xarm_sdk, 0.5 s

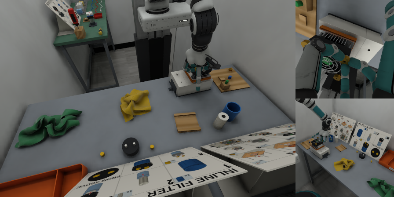R 501 80 148, -20 21 -96, -59 -81 -5, 13, tips 0 -15 131, 102 -33 137, 10 10 131, -8 12 130, -102 -33 137. Base. Camera 979 -234 578, -64 9 -76, 20 98 -6
arm.set_servo_cartesian([500.8, 80.3, 148.2, -177.2, 16.6, -35.4])
arm.set_gripper_position(71)
arm.move_thumb(0.0, -14.6, 130.5)
arm.move_index(102.0, -33.5, 137.3)
arm.move_middle(10.4, 10.0, 130.8)
arm.move_ring(-8.0, 12.3, 130.4)
arm.move_little(-102.5, -33.4, 137.3)
base.move(0.0, 0.0, 0.0)

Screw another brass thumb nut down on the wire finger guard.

arm.set_servo_cartesian([500.1, 80.6, 148.4, -187.7, 14.9, -72.1])
arm.set_gripper_position(0)
arm.move_thumb(0.0, 1.8, 117.3)
arm.move_index(91.8, -29.5, 143.6)
arm.move_middle(-1.5, -3.0, 116.6)
arm.move_ring(1.9, -1.7, 117.4)
arm.move_little(-89.9, -29.5, 145.0)
base.move(0.2, -0.1, 0.0)
